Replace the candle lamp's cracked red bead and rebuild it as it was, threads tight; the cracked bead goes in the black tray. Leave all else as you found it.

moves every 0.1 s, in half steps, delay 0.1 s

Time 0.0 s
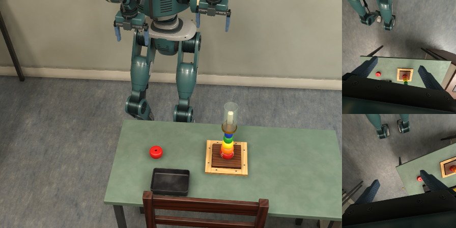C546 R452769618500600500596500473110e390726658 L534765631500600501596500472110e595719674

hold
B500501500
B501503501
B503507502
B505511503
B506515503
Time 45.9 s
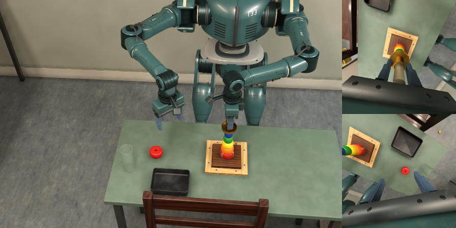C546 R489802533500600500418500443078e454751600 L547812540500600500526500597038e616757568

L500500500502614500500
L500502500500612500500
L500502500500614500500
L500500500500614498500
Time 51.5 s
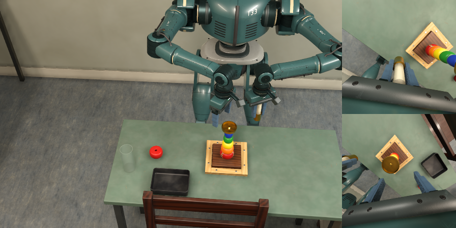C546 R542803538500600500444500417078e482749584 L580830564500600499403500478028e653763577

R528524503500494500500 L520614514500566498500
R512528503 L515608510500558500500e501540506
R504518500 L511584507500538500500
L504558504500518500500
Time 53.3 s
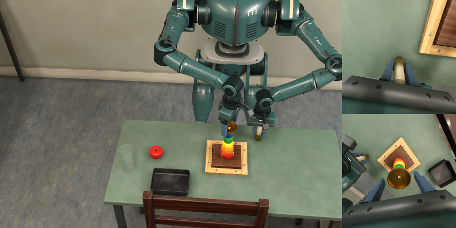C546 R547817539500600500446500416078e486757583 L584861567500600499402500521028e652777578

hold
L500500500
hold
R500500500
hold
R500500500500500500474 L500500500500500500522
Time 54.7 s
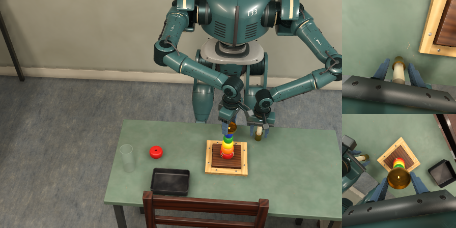C546 R547816538500600500446500416059e486755583 L584860567500600499403500525050e652776578

R489446507500512500500 L500456502500556498500
R472454517500512500500 L500446500500564498500
R443474534500514500500 L498444500502568500500
R417494549500518500500 L498444500502568500500
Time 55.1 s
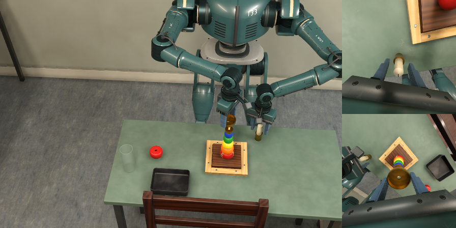C546 R544806540500600500440500420059e483751584 L584852568500600499418500558050e653771577

R402504559500520500500 L500444500502566498500e504460498
R398512562502520500500 L500444502500566498500e506458499
R396524564502522500500 L498446500500568500500e502464500
R400540561502524502500 L496448496502568500500e500468500
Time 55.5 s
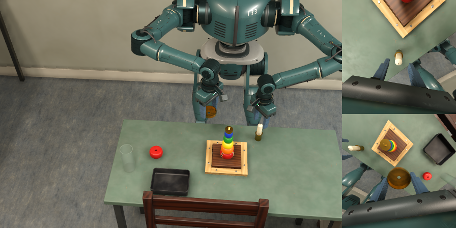C546 R522807554501600499428500430059e456752597 L584838568500600499462501592050e655761577

R406556559502526502500 L491446495502566500500e496468498
R415570552500526500500 L489446493500566500500
R427588546500524500500 L487450491500568498500
R440600539500524500500 L483452488500570498500
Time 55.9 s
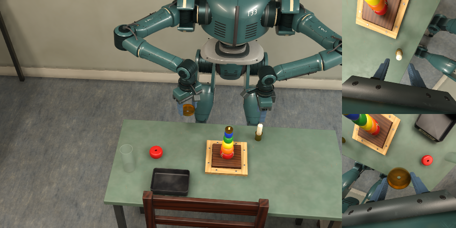C546 R505818564500600500418500443059e444756609 L582828567499600500504500600050e655756577

R451608530500522500500 L480454484502568500500
R460612525500522500500 L478456482502570500500
R470612519500520502500e495536513 L476460483500570500500
R477602515500516502500e500530504 L474464481500572500500
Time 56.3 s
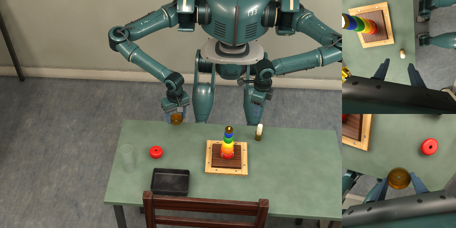C546 R493844572500600500408500460059e438767618 L577817563499600500558500582050e650750575

R487578508500508500500 L472468479500572498500
R494550505 L469472477500572498500
R500522500 L465476476500574500500
R500506500 L465480472502574500500e460488488
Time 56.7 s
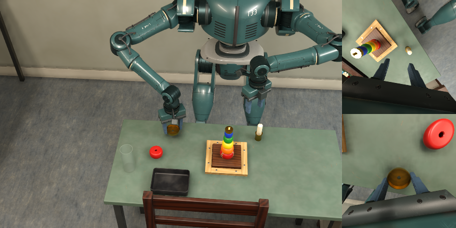C546 R490859573500600500406500465059e439772618 L571811558500600500591500541050e643749573

L460484470500576500500e454492487
R500498500500502500500 L456486469500576500500
L456492467500576500500
L454496463500578500500
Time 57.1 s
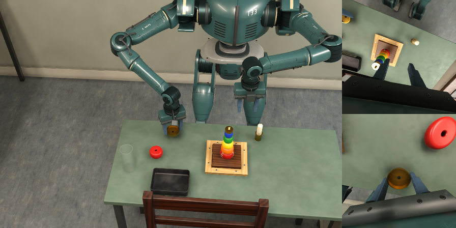C546 R490859573500600500406500465059e439772618 L563808553500600501600500494050e636748571

L449500461500578500500
L450502463500578498500
L452504465500574500500
L458512468500564500500
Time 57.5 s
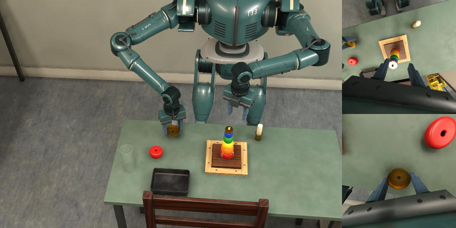C546 R490859573500600500406500466059e439772618 L553807545501600501581500441050e624750569

L474526479498544500500
L487532489498524500500
L496520496
hold
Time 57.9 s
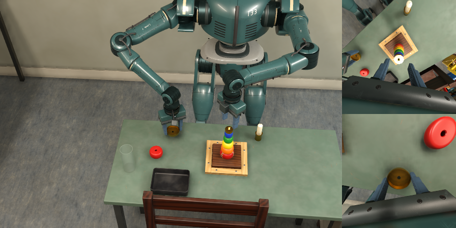C546 R490859573500600500406500465059e439772618 L547813540500600501555500417050e616754568

hold
hold
hold
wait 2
R500514500 L500518500
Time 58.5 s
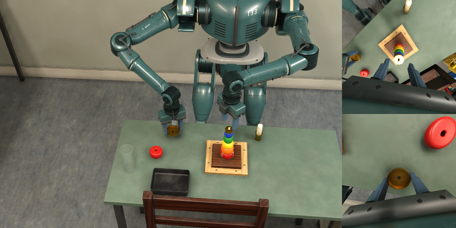C546 R490859573500600500406500466059e439772618 L547813540500600500556500417050e616754568

R500526502 L500536500
R500528502 L500544500
R500520500 L500536500
R500510500 L500522500
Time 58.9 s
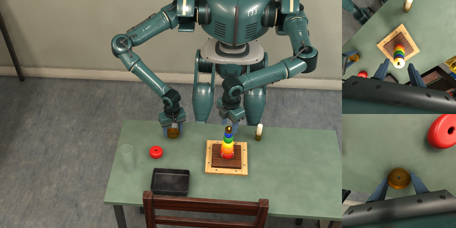C546 R490863573500600500406500466059e440774617 L547820540500600500556500417050e616757568

L500508498
hold
hold
R500500500
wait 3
R500500500500500500515 L500500500500500500472
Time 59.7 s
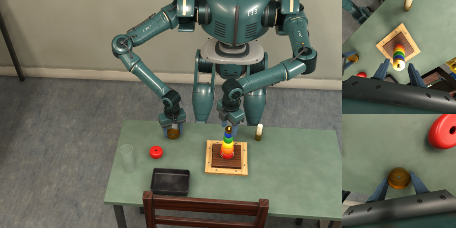C546 R490864573500600500406500465059e440774617 L547822540500600500556500417050e615758568

hold
hold
hold
hold
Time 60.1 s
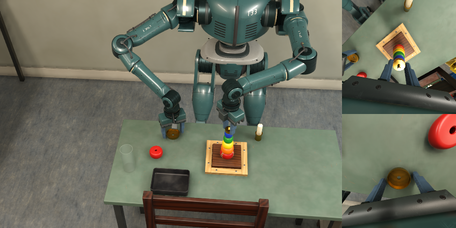C546 R490864573500600500406500465074e440774617 L547822540500600500556500417031e615758568

hold
L500500500500498500500
R500488500500496500500 L500500500500464500500
R500474500500490500500 L500500500500420500500
R500454500498482500500 L500500500500394500500
R502436498498478498500 L500500500498388500500
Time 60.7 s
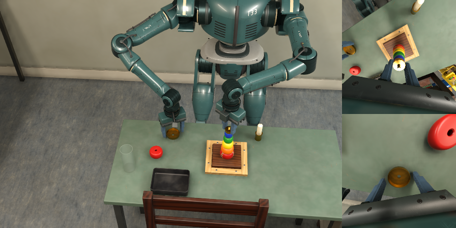C546 R490861573500600500407500462074e440773617 L547822540500600501576500435031e615758568

R511422491493474495500 L500500500498388500500
R520418482485470492500 L500500500498388500500
R526420477480470486500 L500500500498388502500
R529422475478472484500 L500500500498388502500
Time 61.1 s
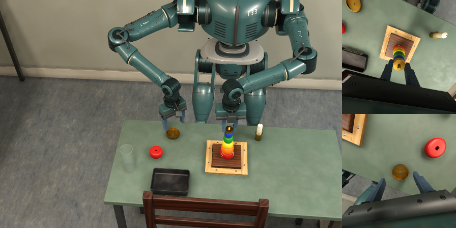C546 R493844571505600492418500443074e436766622 L547822540500600500598500522031e616758568

R526438479482478486500 L500500500500388502500
R519458486489484489500 L498500500500388502500
R511478491493490493500e495486507 L498498500498388502500
R504492496e498490502 L498498500498388502500e502492500
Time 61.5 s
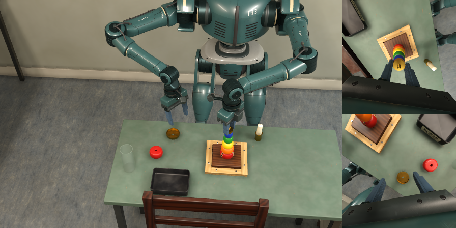C546 R498832567515597483427500432074e434763625 L547822540500600501559500581031e616758568

L498498500498388502500
L498498498498388500500
L498498498498388500500
L498498498498386502500
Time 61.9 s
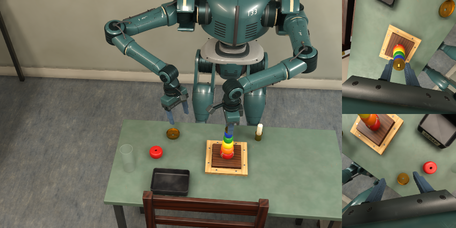C546 R498831567517597482428500431074e434762625 L547821540500600501472499596031e615757568

L500500498496386502500
L498498498496388500500
L500498498498390500500
L500498498498388500500e496486500
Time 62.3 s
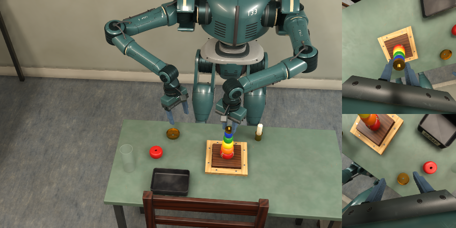C546 R498831567517597482428500431074e434762625 L547821540500600500410500545031e616756568

L500498498498386500500
L500498498498388500500
L500498498498388500500
L500498498498388500500
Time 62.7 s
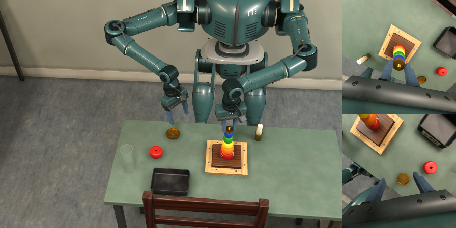C546 R498831567517597482428500431074e434762625 L547821540500600500403500474031e615754568

L500498498498388500500
L500498498498388500500
L500498498498388502500
L500498498498392502500
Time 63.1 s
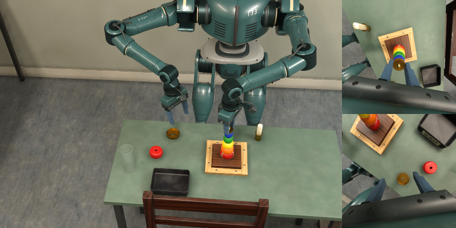C546 R498831567517597482428500431074e434762625 L547821540501600500462501407031e614753568

L502498498498426500500
L502498498498468500500
hold
hold
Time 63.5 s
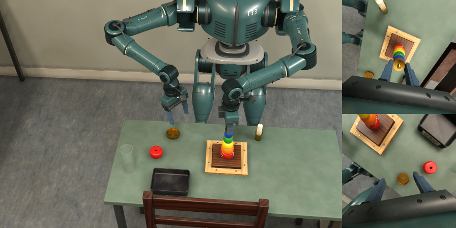C546 R498831567517597482428500431074e434762625 L547821540500600501506501400031e614753568

L500498500498548500510
L500498500500594500500
L500502500500614498500
L500502500500614498500
